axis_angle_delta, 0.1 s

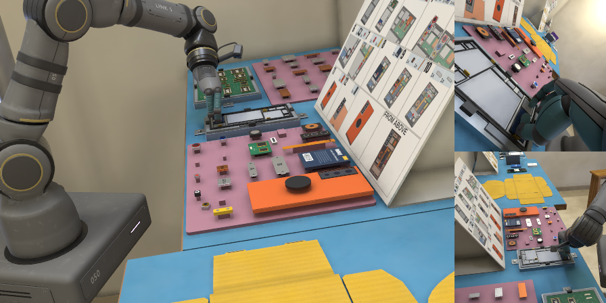R 338 241 19, 5 -13 -99, 33 -93 14, 6, tips 15 26 91, 15 54 92, 5 36 62. Base. Camera 667 -633 352, -32 86 -39, 95 28 -14

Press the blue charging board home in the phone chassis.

position: 0.0 0.1 -0.6; rotation: -0.83 -0.55 0.06 0.5; gripper: 0.7; thumb: 0.0 -0.1 0.0; index: 0.0 0.0 0.0; middle: 0.0 0.0 0.0
base: 0.0 0.0 0.0
